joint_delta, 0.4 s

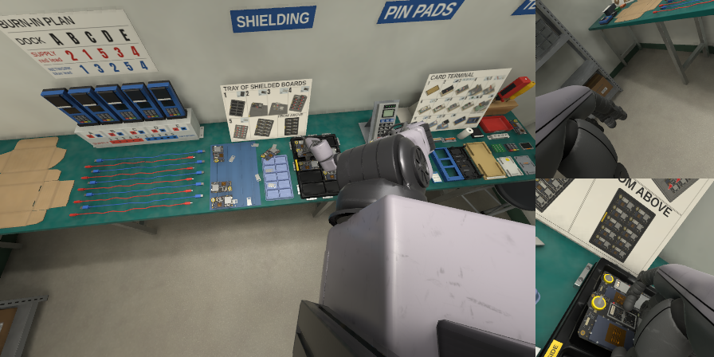R joints -51 43 84 -16 -39 125, 108 -632 26, 3 0 -100, 22 -98 1, 26, tips 15 20 108, 24 76 110, 5 45 64, -12 42 57, -28 39 52. L joints -43 43 134 9 -52 37, 299 359 194, 0 0 -100, -100 0 0, 96, tips 15 12 123, 26 -105 124, 5 -106 125, -16 -106 122, -40 -102 103. Torso joints 614. Base. Head -76 66. Camera 174 -58 900, 10 -40 -91, -97 -24 0

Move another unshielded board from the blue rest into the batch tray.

R498499493494507505485t500503499i499496499m500500500r500499501l500499501 L501499500500499499500 B500500500 E500500
